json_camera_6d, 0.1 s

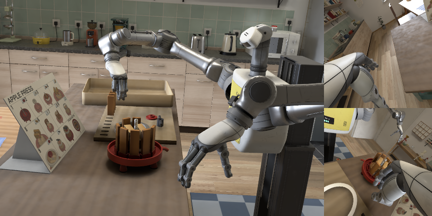R -177 -52 1499, -5 95 30, 41 29 -86, 17, tips 16 34 134, 26 67 136, 7 67 135, -11 43 71. L 106 163 864, -6 95 31, 92 -7 38, 104, tips 9 10 133, 25 -112 135, 6 -113 135, -11 -113 131. Camera 625, 6 -95 -31
{"right": {"position": [-0.177, -0.052, 1.499], "rotation": [0.912, -0.081, 0.403, 0.408, 0.294, -0.864], "gripper": 0.017, "thumb": [0.016, 0.034, 0.134], "index": [0.026, 0.067, 0.136], "middle": [0.007, 0.067, 0.135], "ring": [-0.011, 0.043, 0.071]}, "left": {"position": [0.106, 0.163, 0.864], "rotation": [-0.380, -0.306, 0.873, 0.923, -0.065, 0.379], "gripper": 0.104, "thumb": [0.009, 0.010, 0.133], "index": [0.025, -0.112, 0.135], "middle": [0.006, -0.113, 0.135], "ring": [-0.011, -0.113, 0.131]}}

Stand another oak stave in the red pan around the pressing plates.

{"right": {"position": [-0.192, -0.066, 1.551], "rotation": [0.941, -0.055, 0.335, 0.335, 0.306, -0.891], "gripper": 0.018, "thumb": [0.015, 0.034, 0.134], "index": [0.026, 0.067, 0.136], "middle": [0.007, 0.067, 0.135], "ring": [-0.011, 0.043, 0.071]}, "left": {"position": [0.106, 0.163, 0.864], "rotation": [-0.380, -0.305, 0.873, 0.923, -0.065, 0.379], "gripper": 0.104, "thumb": [0.009, 0.010, 0.133], "index": [0.025, -0.112, 0.135], "middle": [0.007, -0.113, 0.135], "ring": [-0.011, -0.113, 0.131]}}
